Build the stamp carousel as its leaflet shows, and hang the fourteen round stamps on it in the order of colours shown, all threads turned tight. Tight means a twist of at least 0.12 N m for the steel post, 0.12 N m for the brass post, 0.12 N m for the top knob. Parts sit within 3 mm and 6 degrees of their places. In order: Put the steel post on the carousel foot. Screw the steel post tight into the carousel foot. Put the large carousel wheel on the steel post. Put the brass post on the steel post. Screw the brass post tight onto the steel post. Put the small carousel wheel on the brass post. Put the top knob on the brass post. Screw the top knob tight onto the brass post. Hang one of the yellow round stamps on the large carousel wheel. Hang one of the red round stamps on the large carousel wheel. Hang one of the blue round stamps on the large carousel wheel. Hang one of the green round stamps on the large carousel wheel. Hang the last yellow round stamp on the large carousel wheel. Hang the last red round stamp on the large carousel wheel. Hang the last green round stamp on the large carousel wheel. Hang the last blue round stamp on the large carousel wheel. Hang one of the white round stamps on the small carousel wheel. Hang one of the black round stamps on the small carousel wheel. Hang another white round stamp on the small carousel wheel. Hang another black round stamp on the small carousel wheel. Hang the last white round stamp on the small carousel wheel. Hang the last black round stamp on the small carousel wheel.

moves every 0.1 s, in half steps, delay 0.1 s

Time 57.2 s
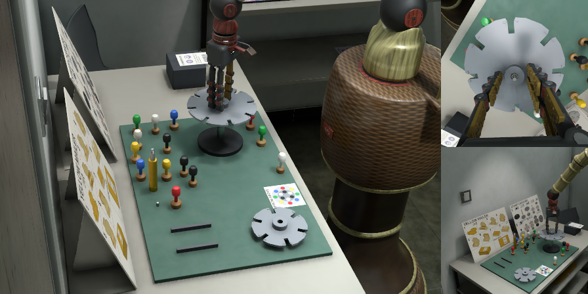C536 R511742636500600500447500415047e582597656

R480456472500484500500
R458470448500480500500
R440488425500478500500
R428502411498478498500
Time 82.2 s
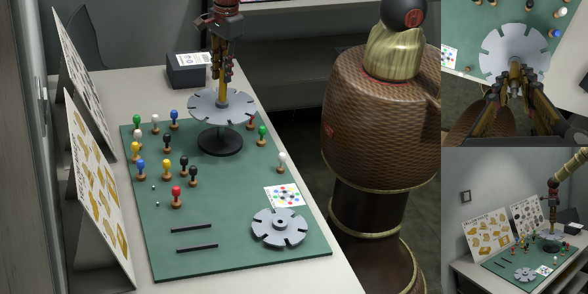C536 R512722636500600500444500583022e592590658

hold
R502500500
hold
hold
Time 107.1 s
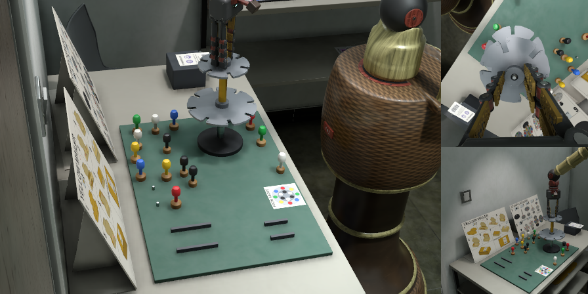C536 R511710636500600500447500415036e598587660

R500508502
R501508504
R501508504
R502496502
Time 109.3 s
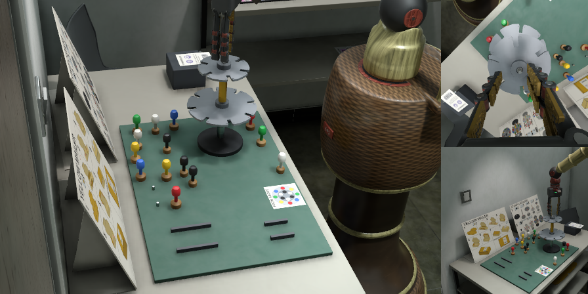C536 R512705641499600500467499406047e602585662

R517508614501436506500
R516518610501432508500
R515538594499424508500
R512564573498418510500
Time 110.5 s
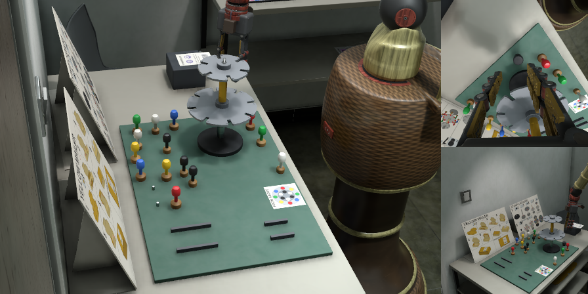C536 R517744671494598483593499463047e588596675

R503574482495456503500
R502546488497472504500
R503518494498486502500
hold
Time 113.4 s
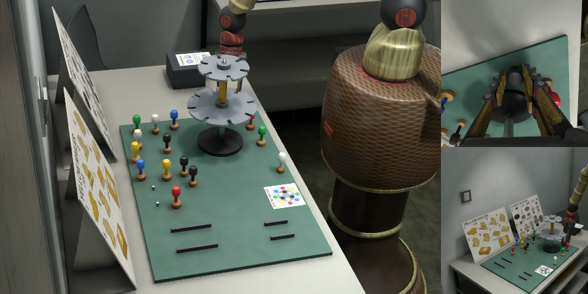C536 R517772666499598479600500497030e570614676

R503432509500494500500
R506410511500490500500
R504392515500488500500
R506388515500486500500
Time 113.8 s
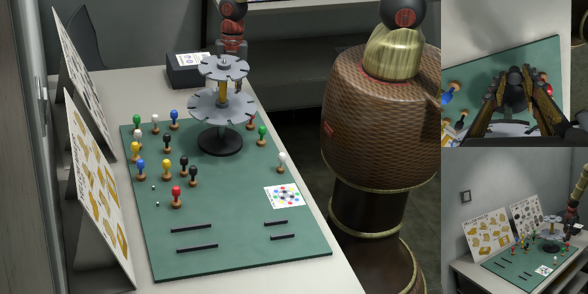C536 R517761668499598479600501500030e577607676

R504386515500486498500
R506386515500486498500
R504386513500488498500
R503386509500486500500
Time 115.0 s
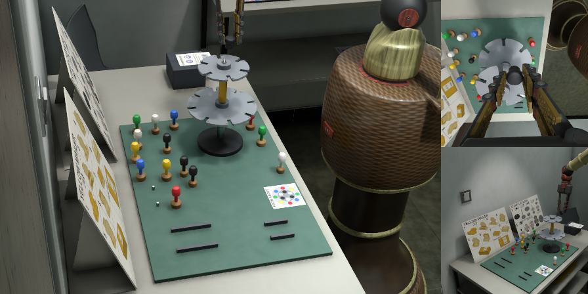C536 R515703653505598481596500528030e604586669

R486498425498492500500
R490504450498494502500
R497504479
hold
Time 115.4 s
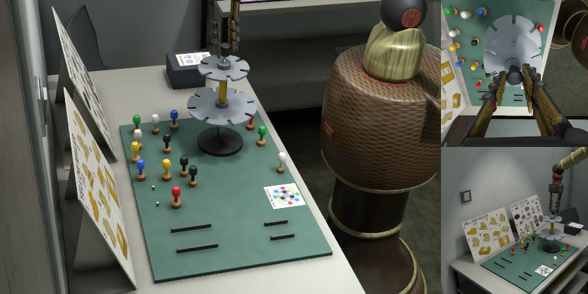C536 R511701637507598481594500534030e600587665

R504496503498500500500
R502496502
hold
R500500502
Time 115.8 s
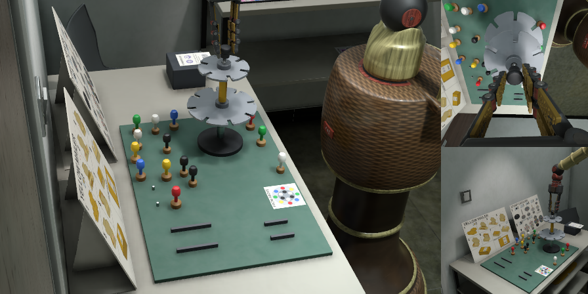C536 R512701637507598480594500535030e600587664

R502502502
R502504502
R502506502
R502508502
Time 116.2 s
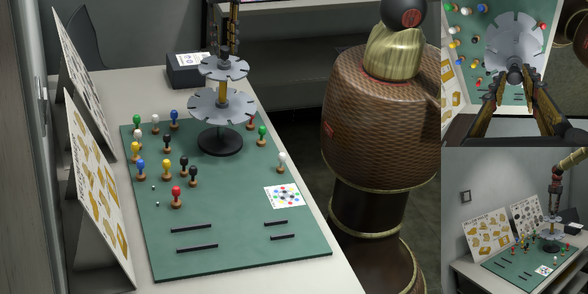C536 R511702637507598480594500535030e599587664

R502498502
hold
hold
hold
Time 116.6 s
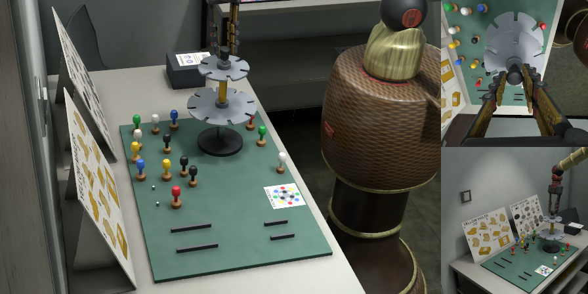C536 R511702637507598480594500534030e599587664

hold
hold
R502490502
R502486502
R502486502
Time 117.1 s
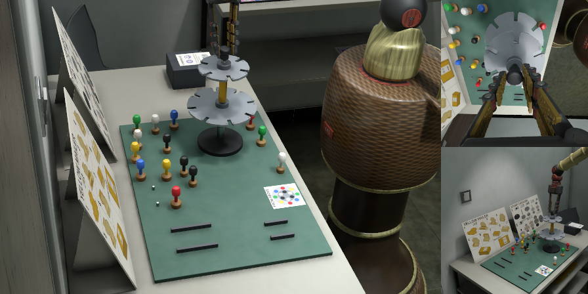C536 R511702637507598480594500535030e599587664

hold
hold
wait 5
R502500502
R502502502
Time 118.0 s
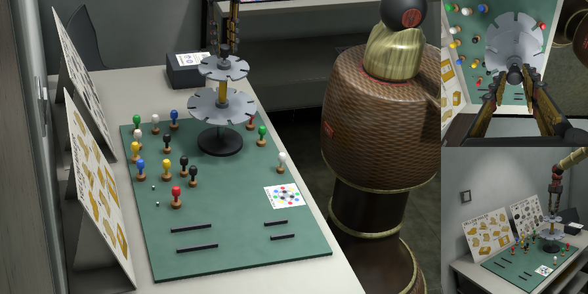C536 R511701637507598480594500535030e599587664

R502506502500500498500
R502508502
R502508502
R504508503
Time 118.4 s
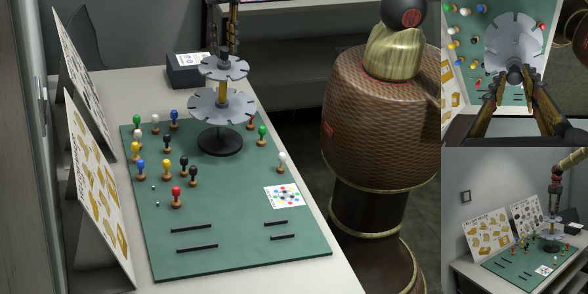C536 R511703637508598480594499535030e598587664

R504508503
R502508502
R502508502
R502498502
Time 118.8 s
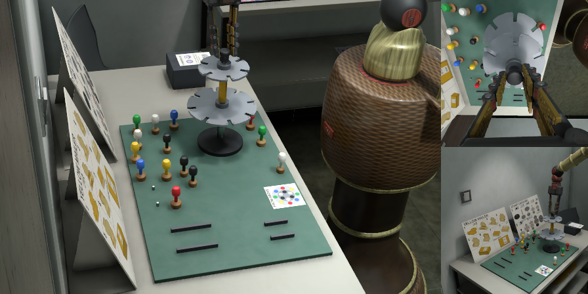C536 R511704637508598480594499535030e598588664

hold
hold
R502496500
hold
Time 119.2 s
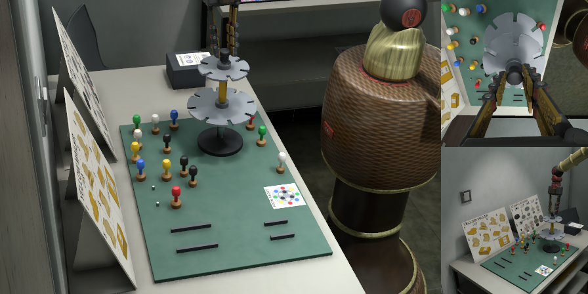C536 R511704637508598480594499535030e598588664

hold
R502498502500500500510
hold
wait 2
R502496500
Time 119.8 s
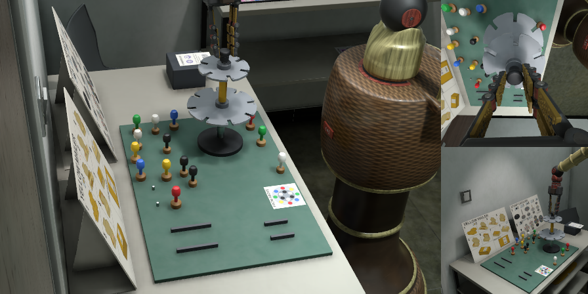C536 R511704637508598481594499535032e598588664

hold
hold
R502498502504500503500
R502498502509500506500
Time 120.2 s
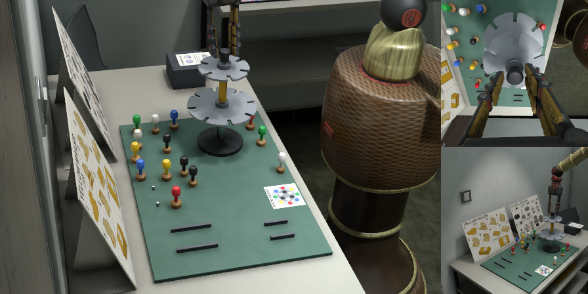C536 R511704637508598481594499535040e598588664

R502496500519500507500
R504496499525500508500
R502496498525500508500
R502496500519500507500
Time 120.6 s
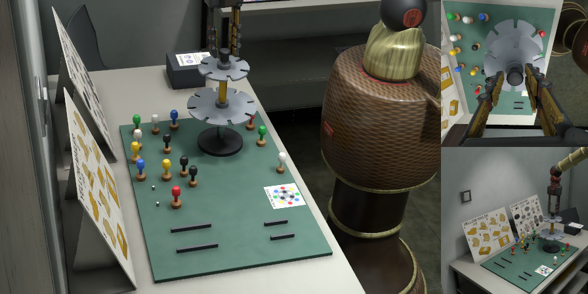C536 R511704637504600492594499534040e600587662

hold
R502496502
hold
R502498502500500500487
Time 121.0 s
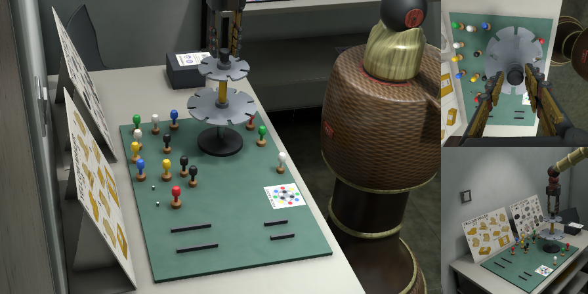C536 R511704636500600500594500534040e601587661

R502500502
hold
hold
hold
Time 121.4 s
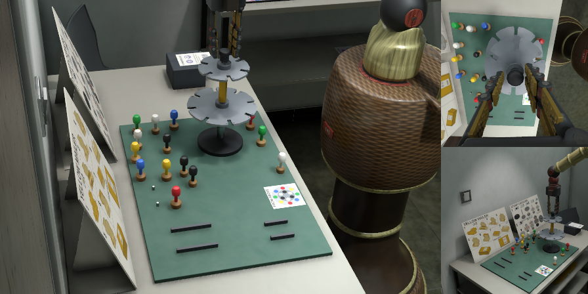C536 R511704636500600500594499534037e601587661

hold
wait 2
R502498502
R502498502500504500500
R502498502500524500500
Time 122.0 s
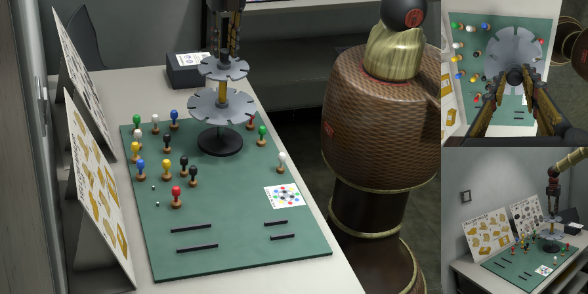C536 R511704636501600500594499534030e601587661

R502498502500550500500
R502498502500582502500
R500498502502606502500
R500498502502618500500
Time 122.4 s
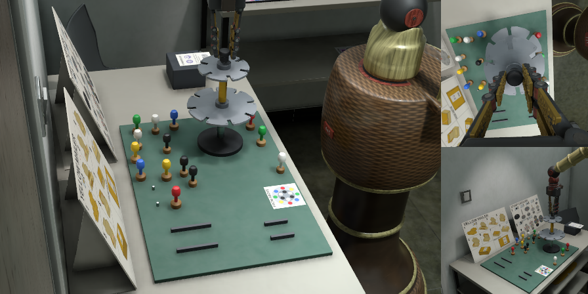C536 R511704637500600500600500504030e601587661

R500498502502620500500
R500498502500620502500
R500498502502620502500
R500498502502622502500
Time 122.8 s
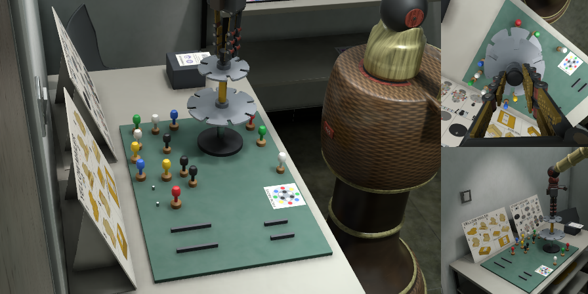C536 R512704636501600500571500430030e601587661

R497498504502622500500
R497498504500620502500
R497498504502620502500
R499498504502620502500
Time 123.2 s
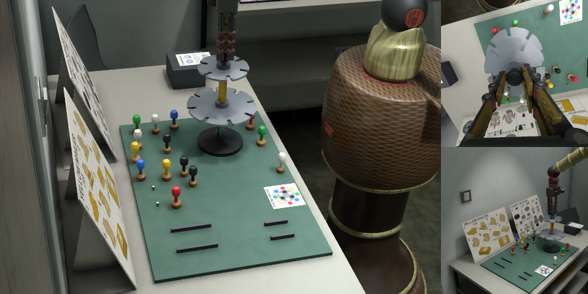C536 R512704636501600500496500400030e600587661

R499498504502620500500
R499498504500620502500
R499498504502622502500
R501498504502622502500
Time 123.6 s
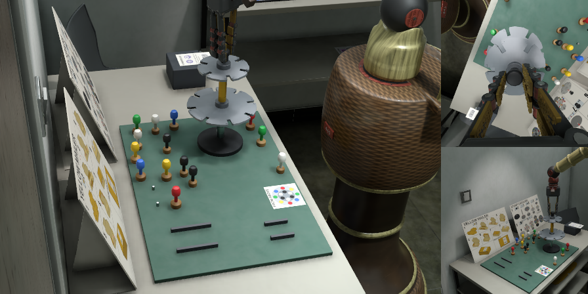C536 R511704636501600500424501435030e600587661

R499498504502620500500
R499496504502620502500
R499496504502620502500
R499496504502620502500
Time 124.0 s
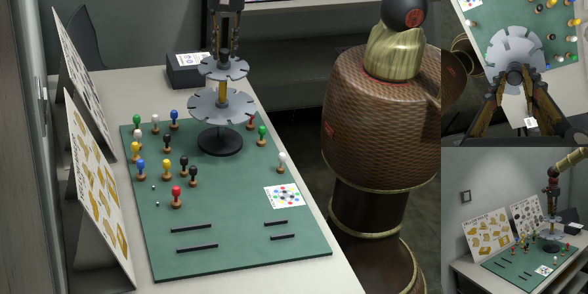C536 R511704636501600500401501513030e600587661

R499496504502616502510
R499496504502600502500
R499496504500576502500
R499496504500542500500
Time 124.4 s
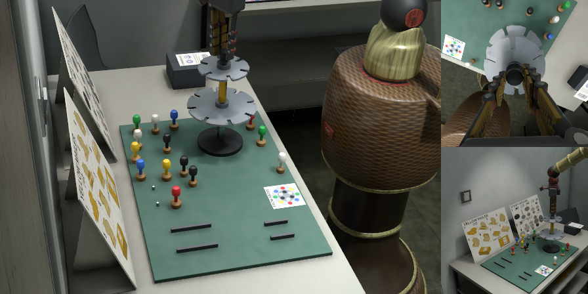C536 R511704636501600500439500579030e601587661

R499496504500516500500
hold
R504498503
hold
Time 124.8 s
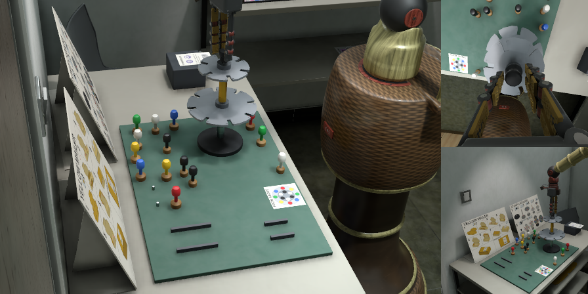C536 R511704636501600500455500589040e600587661

hold
hold
hold
R502498502500476500500
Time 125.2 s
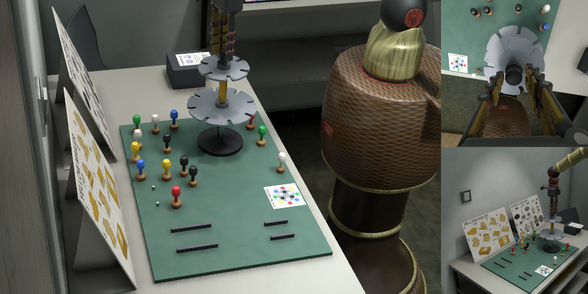C536 R511704636501600500455500589040e601587661

R502496502500448500500
R502496502500416500500
R502496502498394500500
R502498502498382500500
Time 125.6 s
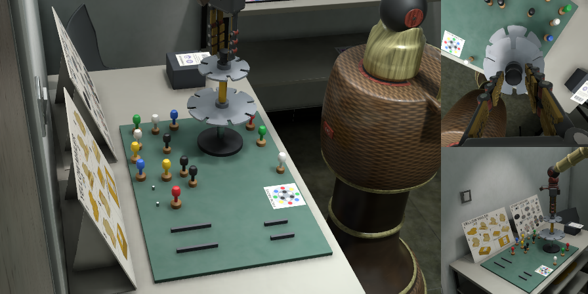C536 R511704636500600501423500564040e601587661

R501498504498380500500
R502498502498378500500
R502496502498378500500
R502496502498380500500
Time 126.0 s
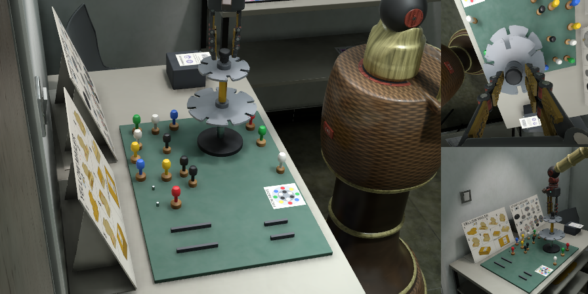C536 R511704636500600500401500485040e601587661

R502496502498380500500
R502498502498380500500
R502498502498378500500
R502496502498378500500
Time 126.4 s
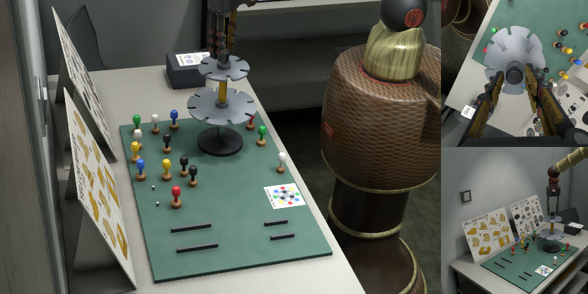C536 R511704636500600500444500417040e601586661

R502496502500380500500
R502496502500380500500
R502498502498380500500
R502498502498378500500
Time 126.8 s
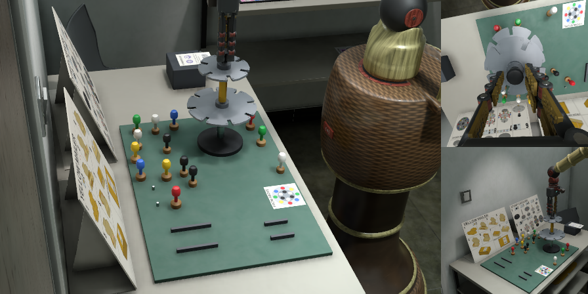C536 R511704636500600501524500403040e601586661

R501498504498378500500
R502496502498380500500
R502496502498380500500
R502496502498380500500
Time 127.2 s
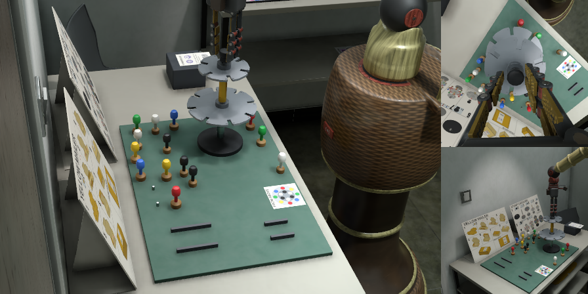C536 R511704636501600500588499452040e601586661

R502498502500378500500
R502496502500380500500
R502496502498380500500
R502496502498380500500
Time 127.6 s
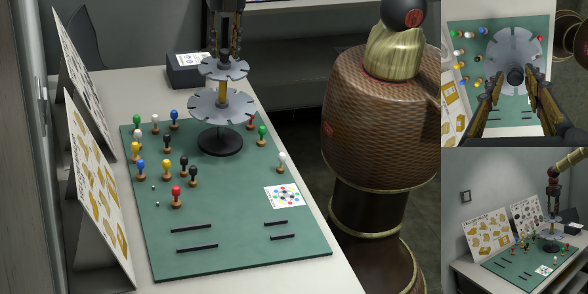C536 R511704636501600501594499533040e600586661

R502498502498378500500
R502498502498378500500
R502498502498382500487
R502496502498402500500
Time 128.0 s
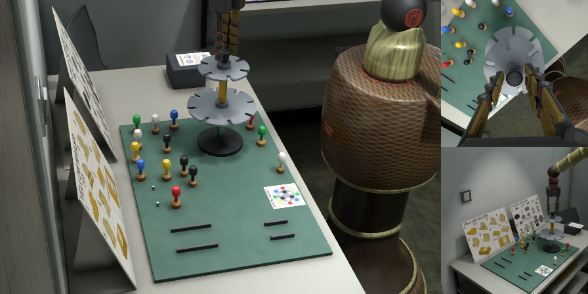C536 R511704636501600500539499592040e600586661

R502496502498426500500
R502496502498458500500
hold
hold
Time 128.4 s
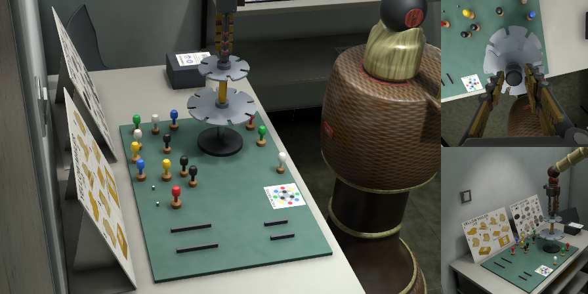C536 R511704636501600500495500600036e600586661

hold
hold
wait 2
R501498504502524500500
R501498504502552500500
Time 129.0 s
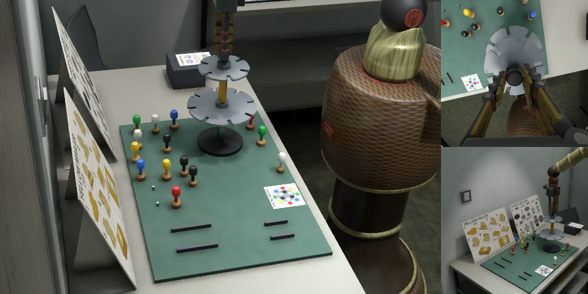C536 R511704636501600500495500600030e600586661

R501498504502584502500
R501498504502606502500
R502498502502618500500
R502498502500622500500
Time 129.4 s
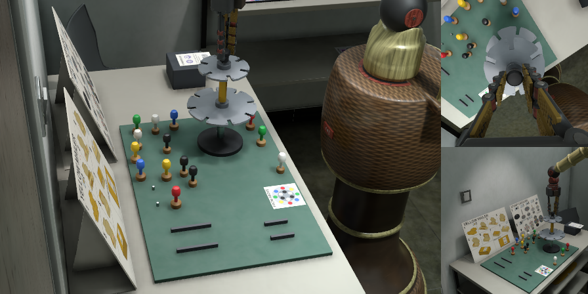C536 R511704636500600500545500589030e601586661

R502498502500622500500
R502498502502622500500
R502498502502620500500
R500498502502620500500
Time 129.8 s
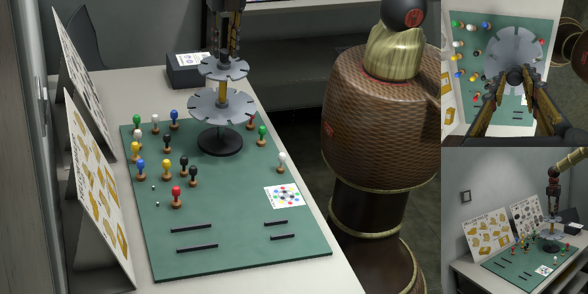C536 R511704637500600500596500526030e600586661

R500496502500620500500
R500496502500622502500
R500496502502622502500
R500496502502622502500
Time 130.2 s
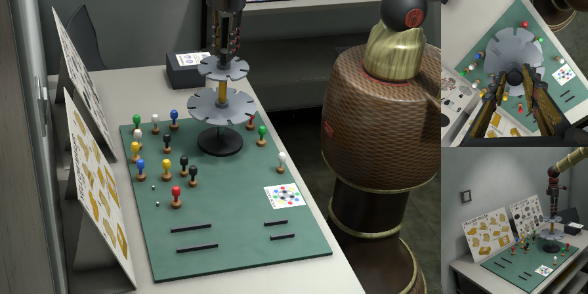C536 R512704637501600500585499447030e600586661

R498496502502622502500
R497496504502622502500
R499496504500620502500
R499496504500620502500
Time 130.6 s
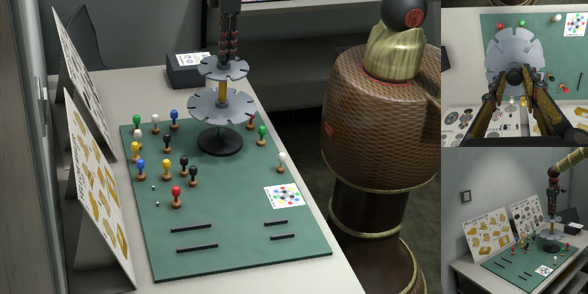C536 R512704636501600501517501401030e600586660

R499496504500622500500
R499496504502622500500
R499496504502622500500
R499496504502620502500
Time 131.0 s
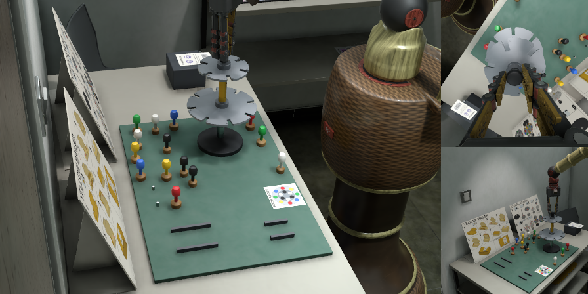C536 R512704636501600500438501421030e600586661

R499496504502620502500
R499496504502620502500
R499496504502622500500
R499496506502622500500
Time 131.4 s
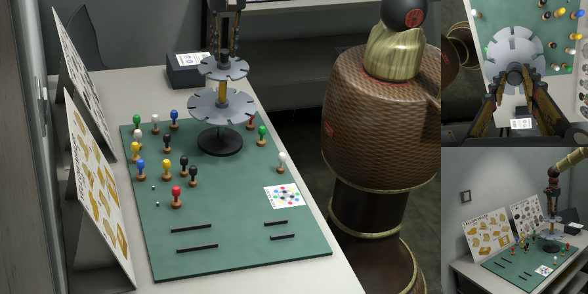C536 R512705636501600500400501492030e600586661

R499496506502622502500
R501496504502618502509
R501496504502600502500
R499496504502574500500
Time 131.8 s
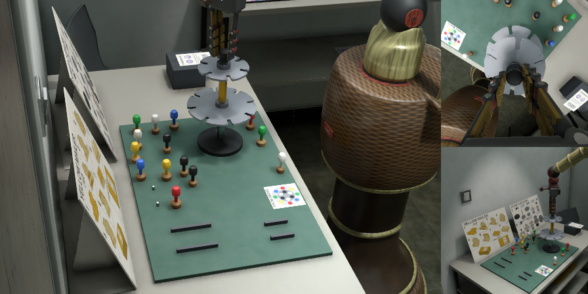C536 R511705636500600500427500568030e600586661

R499496504500542500500
hold
hold
R504496503
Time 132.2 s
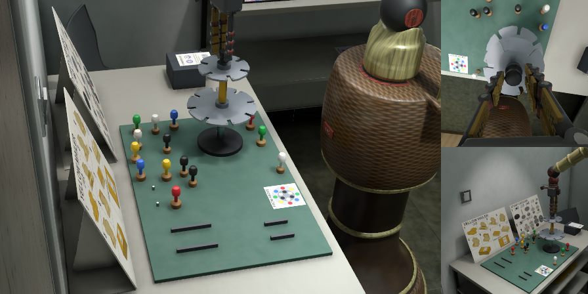C536 R511704636501600500455500590039e600586661

hold
hold
hold
R502498502500476500500
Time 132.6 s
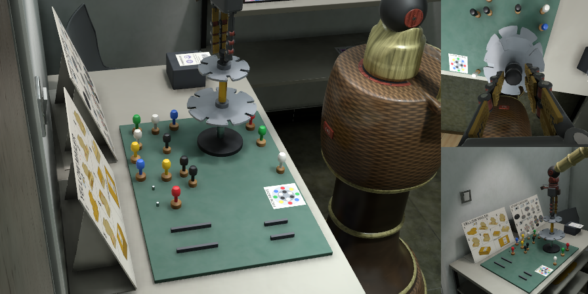C536 R511704636500600500455500589039e600586661

R502498502500448500500
R502498502500416500500
R502496502498394500500
R502496502498382500500
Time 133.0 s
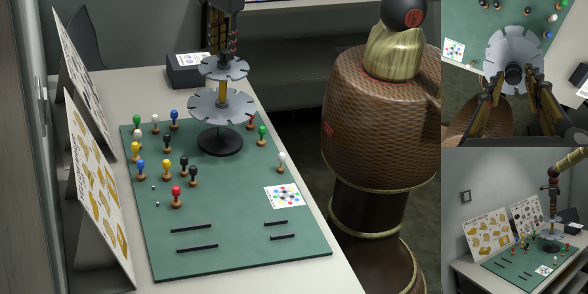C536 R511704636500600500430500571039e600586661

R502496502498378500500
R502498502498378500500
R502498502498380500500
R502498502498380500500
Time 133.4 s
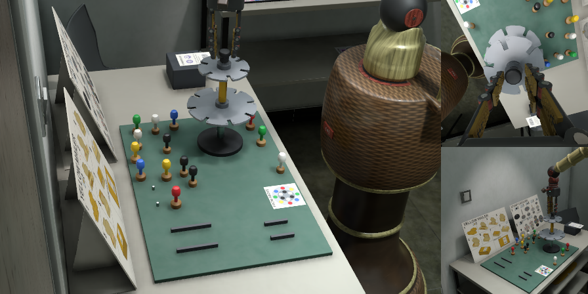C536 R511704636500600500400500496039e600586661

R504496503498378500500
R504496503498378500500
R502496502498380500500
R502498502500380500500
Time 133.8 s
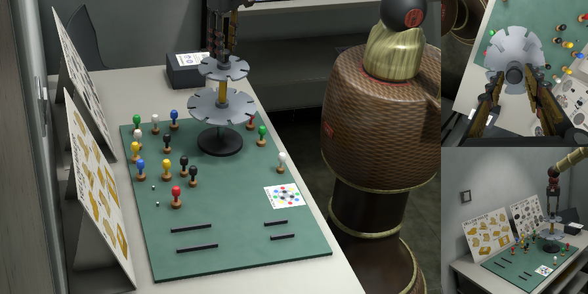C536 R511704636500600500436500423039e601586661

R502498502500380500500
R502498502498378500500
R502496502498378500500
R501496504498380500500
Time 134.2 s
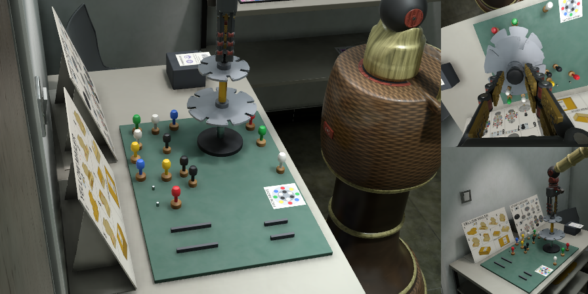C536 R511704636500600500513500401039e600586661

R502498502498380500500
R502498502498380500500
R502498502500378500500
R502496502500378500500
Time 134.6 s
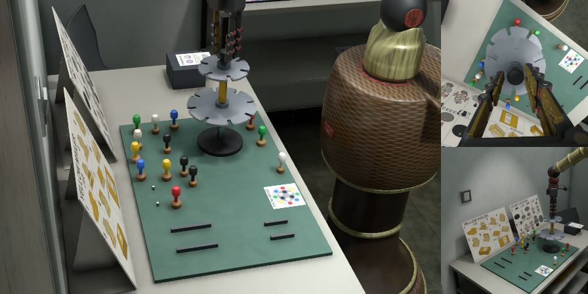C536 R511704636501600500582499443039e600586661

R502496502498378500500
R502496502498380500500
R502498502498380500500
R502498502498380500500
